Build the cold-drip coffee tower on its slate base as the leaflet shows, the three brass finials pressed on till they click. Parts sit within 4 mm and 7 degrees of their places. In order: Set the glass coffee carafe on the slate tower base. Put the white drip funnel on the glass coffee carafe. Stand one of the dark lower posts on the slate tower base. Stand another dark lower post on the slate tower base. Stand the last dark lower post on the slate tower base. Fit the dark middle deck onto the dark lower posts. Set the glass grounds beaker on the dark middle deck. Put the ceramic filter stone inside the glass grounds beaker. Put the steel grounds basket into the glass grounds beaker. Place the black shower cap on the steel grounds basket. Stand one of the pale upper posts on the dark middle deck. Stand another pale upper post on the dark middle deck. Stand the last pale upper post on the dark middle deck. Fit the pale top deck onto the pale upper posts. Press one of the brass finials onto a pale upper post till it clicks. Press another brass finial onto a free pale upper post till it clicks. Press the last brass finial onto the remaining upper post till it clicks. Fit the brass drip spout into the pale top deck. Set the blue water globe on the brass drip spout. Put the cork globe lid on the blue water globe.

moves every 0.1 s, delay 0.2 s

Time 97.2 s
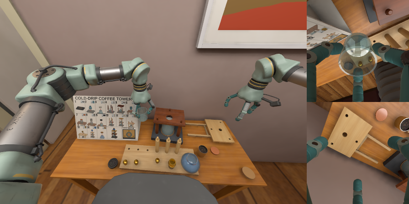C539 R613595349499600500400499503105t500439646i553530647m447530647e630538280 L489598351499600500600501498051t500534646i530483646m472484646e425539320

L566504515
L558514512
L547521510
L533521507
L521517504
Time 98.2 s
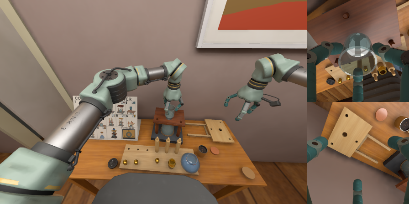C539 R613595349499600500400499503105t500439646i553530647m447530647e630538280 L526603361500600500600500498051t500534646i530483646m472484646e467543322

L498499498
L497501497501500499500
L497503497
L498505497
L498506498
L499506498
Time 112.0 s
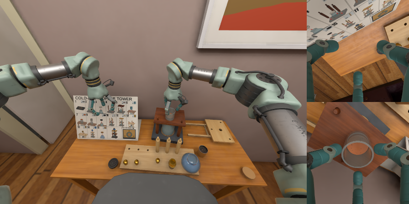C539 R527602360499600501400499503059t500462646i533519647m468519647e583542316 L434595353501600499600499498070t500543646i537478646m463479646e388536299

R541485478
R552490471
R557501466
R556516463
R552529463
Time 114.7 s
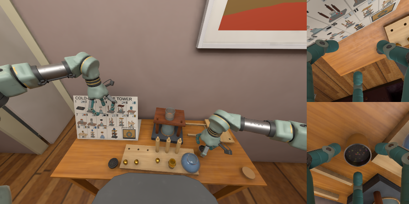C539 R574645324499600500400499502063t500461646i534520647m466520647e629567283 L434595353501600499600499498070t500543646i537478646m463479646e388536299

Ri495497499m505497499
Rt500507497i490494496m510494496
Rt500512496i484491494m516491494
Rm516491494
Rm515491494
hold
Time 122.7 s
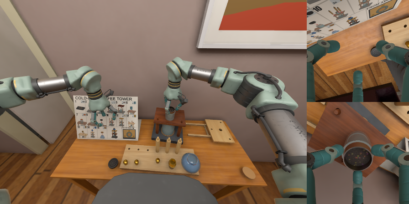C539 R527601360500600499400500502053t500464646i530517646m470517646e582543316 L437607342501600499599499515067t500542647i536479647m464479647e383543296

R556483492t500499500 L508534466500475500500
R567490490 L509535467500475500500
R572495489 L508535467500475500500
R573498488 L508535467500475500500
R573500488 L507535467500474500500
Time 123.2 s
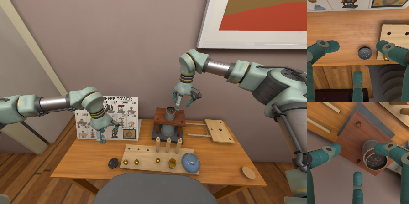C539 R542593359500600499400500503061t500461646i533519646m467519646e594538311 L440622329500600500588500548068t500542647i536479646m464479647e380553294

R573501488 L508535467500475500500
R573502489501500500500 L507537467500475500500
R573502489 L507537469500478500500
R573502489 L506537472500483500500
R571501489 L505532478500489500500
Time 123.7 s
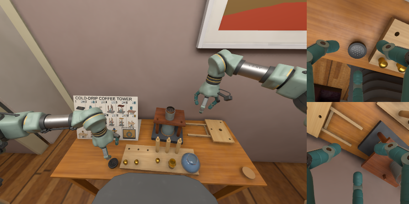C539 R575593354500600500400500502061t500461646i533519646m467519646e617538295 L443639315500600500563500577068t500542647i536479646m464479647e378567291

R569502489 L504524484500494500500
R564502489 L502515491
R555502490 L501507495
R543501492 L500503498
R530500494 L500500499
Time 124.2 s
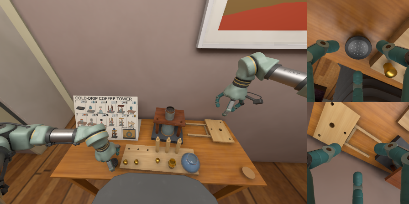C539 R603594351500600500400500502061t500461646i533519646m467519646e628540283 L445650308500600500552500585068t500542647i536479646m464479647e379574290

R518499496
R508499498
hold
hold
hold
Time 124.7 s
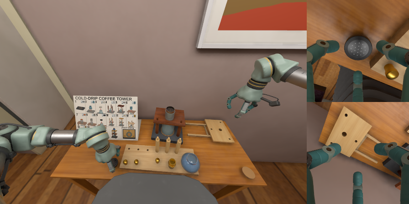C539 R613595349500600500400500502061t500461646i533519646m467519646e631540281 L445651308500600500552500585068t500542647i536479646m464479647e379574290

L500507499
L500515500
L500520499
L500517499t500496500i497502500m504502500
L500511499t500488500i490506500m511506500
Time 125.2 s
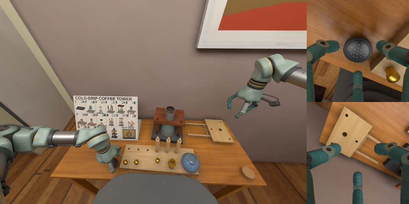C539 R613595349500600500400500502061t500461646i533519646m467519646e631540281 L445653308500600500552500585068t500542647i536479646m464479647e379575291

Li490506500
Lt500497499i496502499m504503499
L499500500t500495498i493505498m507504497
Lt500490496i488508495m511507495
Lt500489497i487509496m512506496
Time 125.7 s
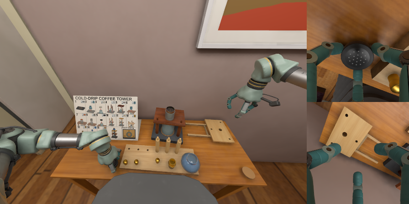C539 R613595349500600500400500502061t500461646i533519646m467519646e631540281 L445657308500600500552500585050t500533646i529483646m472484646e380578290

hold
Li488508496
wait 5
L499500499
hold
hold
L499494500
L499484501
L504469507
L512455514
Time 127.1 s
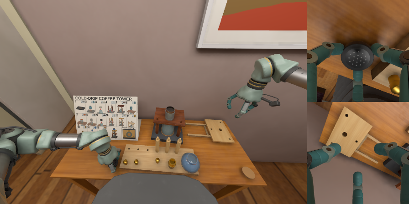C539 R613595349500600500400500502061t500461646i533519646m467519646e631540281 L445657308500600500552500585048t500532646i528483646m473485646e380578290

L523447521
L535446526
L544449529
L549452531
L551454532
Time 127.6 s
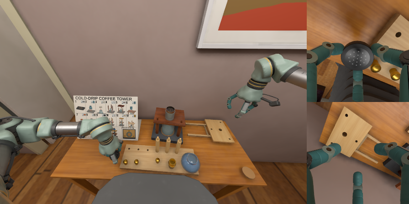C539 R613595349500600500400500503061t500461646i533519646m467519646e631540281 L452639316500600500552500585048t500532646i528483646m473485646e386568300

L552455531500499500500
L553456531
L553456531
L553456532501500500500
L552456532
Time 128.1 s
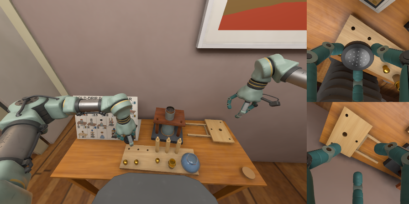C539 R613595349500600500400500503061t500461646i533519646m467519646e631540280 L473621329500600500552500586048t500532646i528483646m473485646e407558315

L552456532
L552457531
L553457532
L554459532
L556465532
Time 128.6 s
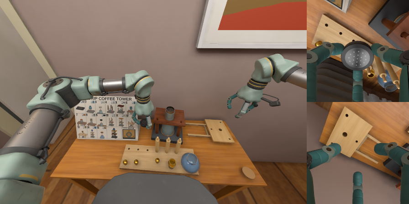C539 R613595349500600500400500503061t500461646i533519646m467519646e630540280 L494604342499600500552500586048t500532646i528483646m473485646e430546322

L557474532
L554486530
L547497526
L536505519
L524507513
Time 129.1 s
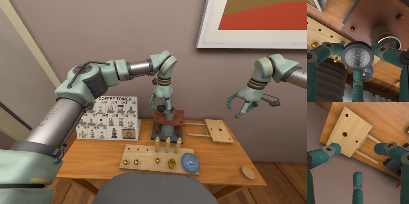C539 R613595349500600500400500503061t500461646i533519646m467519646e630540280 L517593356499600500552501585048t500532646i528483646m473485646e457538322

L513506507
hold
hold
hold
hold
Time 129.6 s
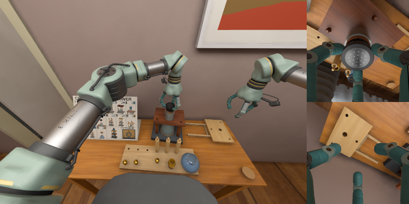C539 R613595349500600500400500503061t500461646i533519646m467519646e630540280 L526595360500600500552500586048t500532646i528483646m473485646e467540321

hold
L499501498499500499500
L499503498498500499500
L499505498
L499505499
L499506498
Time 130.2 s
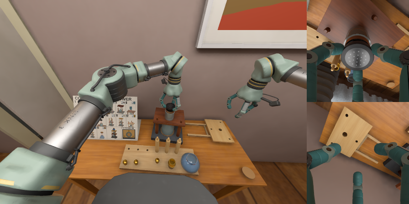C539 R613595349500600500400500502061t500461646i533519646m467519646e630540280 L526596360500600499552501586048t500532646i528483646m473485646e467541321

L498506498
L498507498
L498507499
L499506499
L499503498
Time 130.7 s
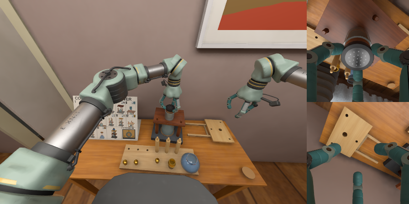C539 R613595349500600500400500503061t500461646i533519646m467519646e630540280 L526599360500600498552501586048t500532646i528483646m473485646e467542322

L499498498m512507496
hold
hold
hold
L498499498
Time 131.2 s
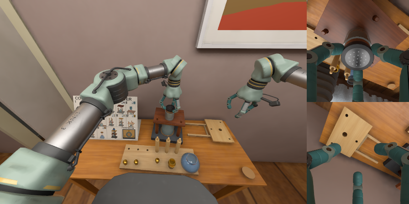C539 R613595349500600500400500502061t500461646i533519646m467519646e630540280 L526599361500600499552501586048t500532646i528483646m473485646e467543322

hold
Lt500494498i492505497m508504497
Lt500498500i498501500m502501500
L499498498t500501500i501499500m499499500
L499497498t500502500i502499500m498499500
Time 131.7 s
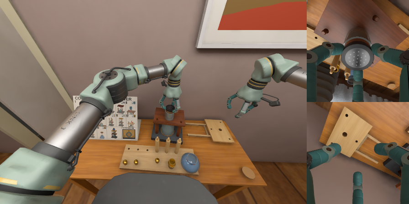C539 R613595349500600500400500503061t500461646i533519646m467519646e630540280 L526599361500600499552501586048t500532646i529483646m473485646e467543322

L499494498t500504500i503499500m497498500
L498486498t500505500i504498500m495497500
L498478493500498499500t500506500i504498500m494496500
L496472481501494499500
L495472466502489500500t500494500i495503500m506503500
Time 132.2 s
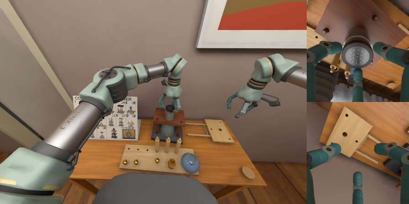C539 R613595349500600500400500503061t500461646i533519646m467519646e630540280 L526597360500600498552501586058t500537646i532481646m469482646e467542321

L493480450504484500500t500489500i490506500m510506500
L491492440504479500500t500489500m510506500
L490510437505477499500t500498499i497502499m503502499
L490526439505476499500t500500501i500500501m501500500
L491540447505477498500t500499500i498501500m502501500
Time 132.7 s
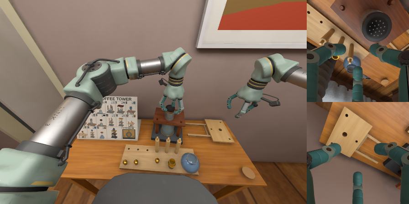C539 R613595349500600500400500503061t500461646i533519646m467519646e630540280 L524590342501600504532496595042t500529646i525485646m475486646e455537322

L492547455504479498500t500493499i493505498m507504498
L494546466503483498500t500499500i500501500m500500501
L495540475502488499500t500498500i498501500m501501500
L496529484t500501501i501499501m498499501
L497519490
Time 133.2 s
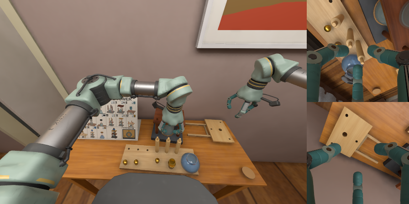C539 R613595349500600500400500502061t500461646i533519646m467519646e630540280 L522606326501599510506490599036t500527646i523487646m478487646e451548324

hold
hold
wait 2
L500506499
L500514500
L500524500
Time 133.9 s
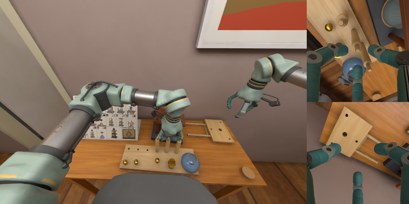C539 R613595349500600500400500502061t500461646i533519646m467519646e630540280 L521613323501599511503489599038t500527647i523487646m477487646e451555325

L500530500
L499532499
L499530499
L499522499500500500500
L499515499t500495500i497502500m503502500
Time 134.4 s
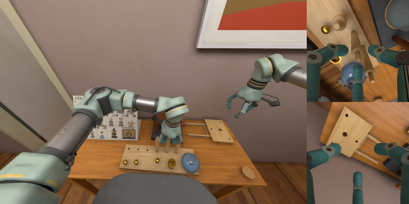C539 R613595349500600500400500503061t500461646i533519646m467519646e630540280 L521622323501599510503490599038t500527647i523487646m477487646e451561325

L499507499t500488500i490506500m510506500
L499504499t500488500
Lt500496499i496502499m504502499
Lt500490495i488507493m512507493
Lt500483491i479512487m521512487
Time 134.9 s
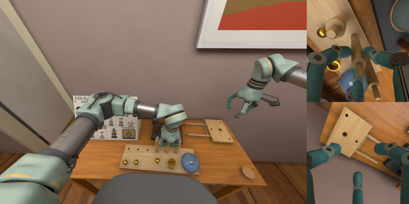C539 R613595349500600500400500502061t500461646i533519646m467519646e630540280 L521629323501599510503490599021t500517647i516491647m484491647e451565324

Lt500479489i475514484m525514484
Lt500481489m524514484
hold
hold
hold
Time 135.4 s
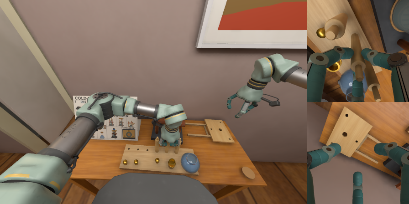C539 R613595349500600500400500503061t500461646i533519646m467519646e630540280 L521629323501599510503490599016t500515646i514492645m486492645e451566324

hold
L499498499
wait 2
L499494498
L499487498
L498474498
L498460498
L500448502
L504441509
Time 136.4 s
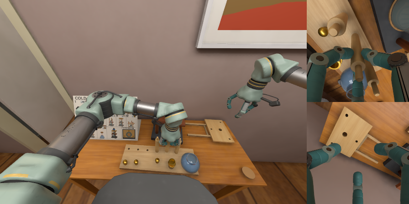C539 R613595349500600500400500502061t500461646i533519646m467519646e630540280 L521625323501599510503490599016t500515645i514492645m486492645e451561325

L510439518
L516440525
L522444530
L528448532
L532454534500500500500
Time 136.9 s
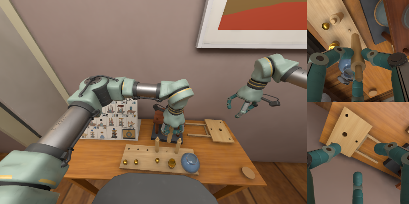C539 R613595349500600500400500503061t500461646i533519646m467519646e630540280 L525602329501599510503490599016t500515645i514492645m486492645e455544324

L533461536
L531472535
L527484532
L521494525
L513501518
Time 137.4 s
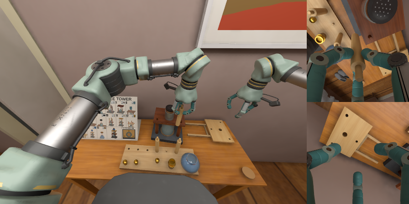C539 R613595349500600500400500503061t500461646i533519646m467519646e630540280 L537586344500600509503491600016t500515645i514492645m486492645e471533319

L507502510
L502502504
hold
L499500499500500500500
L499499498
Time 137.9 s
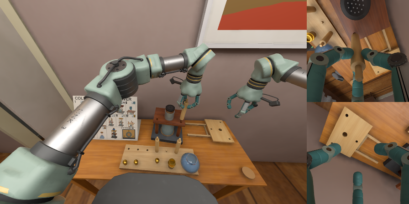C539 R613595349500600500400500503061t500461646i533519646m467519646e630540280 L542586350500600510503490599016t500515645i514492645m486492645e477534317

hold
hold
L498500499498500499500
L497502500497500499500
L497505500496499499500
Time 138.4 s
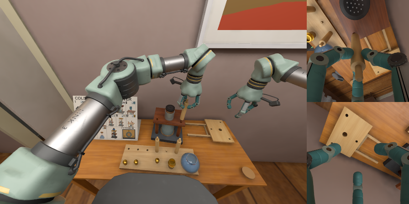C539 R613595349500600500400500502061t500461646i533519646m467519646e630540280 L543586350500600510503490599016t500515645i514492645m486492645e477534317

L497506499
L498506499
L498506498
L499506498
L498506498
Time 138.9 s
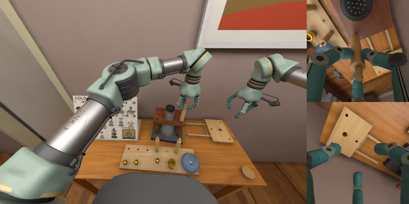C539 R613595349500600500400500503061t500461646i533519646m467519646e630540280 L542588350501600506502494600016t500515645i514492645m486492645e477536317

L499506499
L498507499
L499507499
L499506498
L499506498
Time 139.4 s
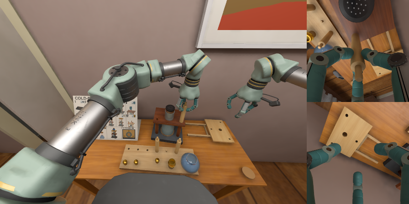C539 R613595349500600500400500503061t500461646i533519646m467519646e630540280 L542592351501600506502494600016t500515645i514492645m486492645e477538318

L498506498
L498505498
L498498498
hold
hold
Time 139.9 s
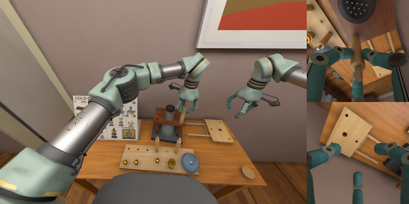C539 R613595349500600500400500503061t500461646i533519646m467519646e630540280 L542594351501600506502494600015t500515645i514492645m486492645e477539318

L499499499
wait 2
Lt500484492i479512487m521512487
Lt500493497i491505496m509505496
L498498499t500501500i501500500m499500500
L498497498t500502500i501499500m499499500
Rt500502500i498499500m502499500 L498497498t500503500i502499500m498499500
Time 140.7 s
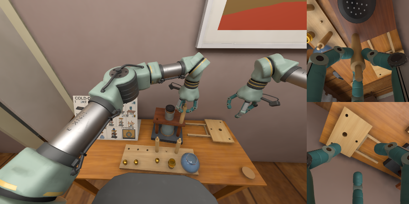C539 R613595349500600500400500503061t500461646i533519646m467519646e630540280 L542593351501600506502494600017t500515646i515492646m485491646e477539318

R491499496t500510500i491495500m509495500 L498491498t500503500i503498500m497498500
R481501492500498500500t500511500i490495500m510495500 L499483499t500507500i506497500m494497500
R464503487501495500500t500501500i498499500m502499500 L499474499
R449506482502490500500t500505499i493496498m507496498 L499469499t500505501
R437507478502485500500t500501500i499500500m501500500 L497467498i502499501m498499501
